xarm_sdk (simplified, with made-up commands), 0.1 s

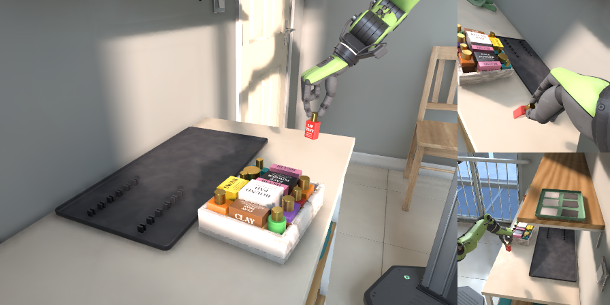R 342 -362 934, 3 -4 -100, 80 -59 5, 5, tips 15 31 124, 16 58 126, 7 45 63, -10 43 56. Base. Camera 1019 121 1189, -58 -70 -41, -77 64 -1
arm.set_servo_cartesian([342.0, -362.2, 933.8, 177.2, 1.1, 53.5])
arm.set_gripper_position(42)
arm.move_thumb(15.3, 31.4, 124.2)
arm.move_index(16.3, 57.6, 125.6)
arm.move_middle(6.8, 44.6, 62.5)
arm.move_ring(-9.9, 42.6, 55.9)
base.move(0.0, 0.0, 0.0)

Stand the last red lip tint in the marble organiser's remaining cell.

arm.set_servo_cartesian([327.8, -333.7, 941.7, 177.2, 1.1, 62.0])
arm.set_gripper_position(0)
arm.move_thumb(16.9, 43.3, 121.0)
arm.move_index(18.1, 45.5, 121.5)
arm.move_middle(6.8, 44.6, 62.4)
arm.move_ring(-9.9, 42.6, 55.8)
